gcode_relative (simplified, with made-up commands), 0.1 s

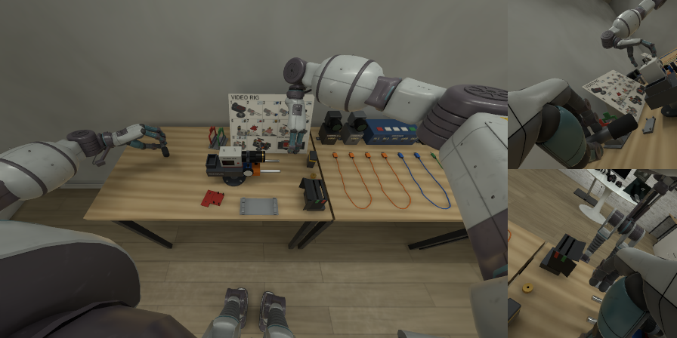R 643 -80 203, 6 1 -100, -100 -3 -6, 89, tips 21 3 153, 33 112 155, 9 113 155. L 590 515 155, 40 -50 -77, -47 61 -64, 14, tips 22 -39 153, 34 -73 154, 9 -74 154. Base. Head 8 54. Camera 101 10 718, 58 8 -81, 14 -99 0

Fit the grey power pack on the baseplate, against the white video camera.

T1 G91 G1 X7.9 Y-21.0 Z-13.7 A0.5 B0.3 C-0.4 S89.0
T2 G91 G1 X0.0 Y0.0 Z0.0 A0.0 B0.0 C0.0 S0.0
